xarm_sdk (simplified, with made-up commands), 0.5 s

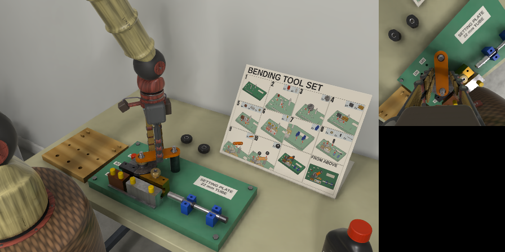R 451 55 115, 0 0 -100, -43 -90 0, 44. Base. Camera -3 -655 754, 53 65 -55, 76 -65 -3
arm.set_servo_cartesian([451.1, 55.0, 115.1, 180.0, 0.1, -25.7])
arm.set_gripper_position(285)
base.move(0.0, 0.0, 0.0)

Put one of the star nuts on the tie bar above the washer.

arm.set_servo_cartesian([455.2, 55.5, 137.7, 179.9, 0.2, -24.1])
arm.set_gripper_position(349)
